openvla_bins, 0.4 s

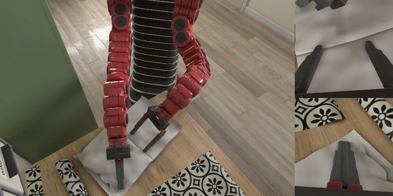R -92 308 735, 8 100 0, -99 8 -9, 0. L -32 168 824, -62 73 28, -58 -67 47, 80. Camera 1595, 0 -57 -82

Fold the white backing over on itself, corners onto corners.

128 128 128 128 128 128 0 128 124 127 128 128 128 255
